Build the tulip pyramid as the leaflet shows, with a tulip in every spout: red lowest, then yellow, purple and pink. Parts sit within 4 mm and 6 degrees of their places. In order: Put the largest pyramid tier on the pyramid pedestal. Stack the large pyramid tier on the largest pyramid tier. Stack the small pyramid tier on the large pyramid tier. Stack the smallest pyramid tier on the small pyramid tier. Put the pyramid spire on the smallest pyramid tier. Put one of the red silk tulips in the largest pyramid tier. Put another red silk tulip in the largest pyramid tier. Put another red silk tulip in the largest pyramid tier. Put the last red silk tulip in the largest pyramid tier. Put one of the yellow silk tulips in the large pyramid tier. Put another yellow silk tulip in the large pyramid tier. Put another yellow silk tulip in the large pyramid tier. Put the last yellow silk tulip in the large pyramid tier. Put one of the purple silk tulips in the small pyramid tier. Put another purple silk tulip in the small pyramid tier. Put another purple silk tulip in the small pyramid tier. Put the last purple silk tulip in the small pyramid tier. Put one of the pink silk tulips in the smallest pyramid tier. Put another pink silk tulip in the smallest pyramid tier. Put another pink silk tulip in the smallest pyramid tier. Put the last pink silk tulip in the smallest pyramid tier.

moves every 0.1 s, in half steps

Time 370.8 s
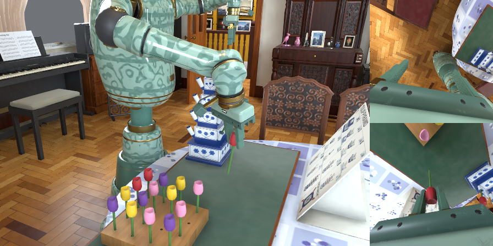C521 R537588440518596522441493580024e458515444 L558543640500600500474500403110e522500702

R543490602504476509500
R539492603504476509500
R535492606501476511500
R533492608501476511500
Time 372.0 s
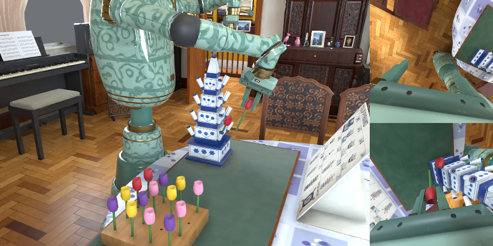C521 R557584508478595523414470540024e501517466 L558543640500600500474500403110e522500702

R523494607500476515500
R521494604502476515500
R521496604502478515500
R519498599500482513500
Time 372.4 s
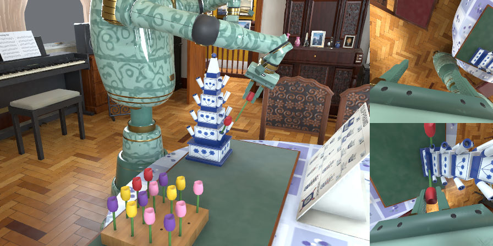C521 R562583530464591519412460526024e516518487 L558543640500600500474500403110e522500702

R516502588500488508500
R512504572501492504500
R507508554501496502500
R501514538
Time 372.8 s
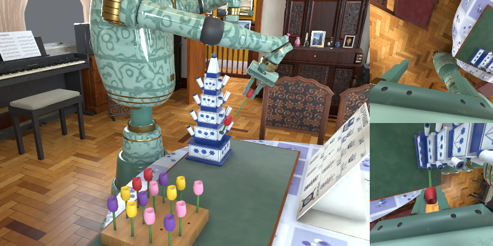C521 R564584544459590517413456521024e521520505 L558543640500600500474500403110e522500702

R496516520
R494512505
R494508498500500500500
R495504496
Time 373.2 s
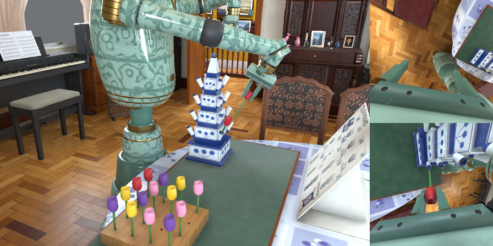C521 R563587546459590517413456521024e521522507 L558543640500600500474500403110e522500702

hold
hold
R500500500
hold
hold
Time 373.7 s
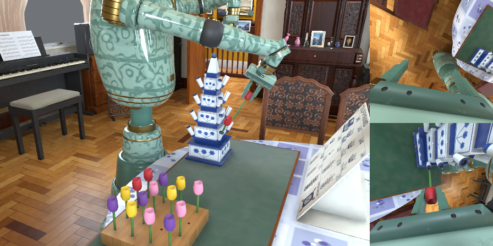C521 R563587546459590517413456521024e521522507 L558543640500600500474500403110e522500702

R496500499
R493502496499498498500
R492504493e498494485
R492506493
